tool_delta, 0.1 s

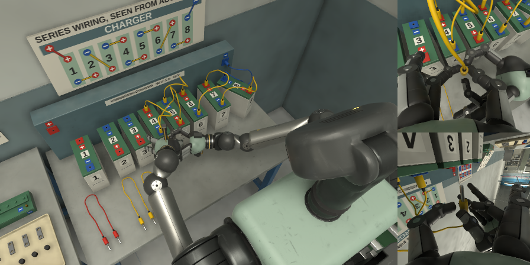R -97 958 616, -100 1 -4, 4 1 -100, 26, tips 0 -23 129, 23 90 139, 0 20 130, -23 90 139. L -95 943 614, -6 66 75, 100 -1 8, 9, tips 0 15 144, 23 -78 145, 0 -11 146, -23 -87 142. Base. Camera 1918, 2 82 57, 100 -2 0

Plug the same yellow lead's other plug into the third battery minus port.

R500500500500500500502t500500500i500509494m500502500r500511491 L500500500500500500491t500490497i500502500m500516493r500497499 B500500500
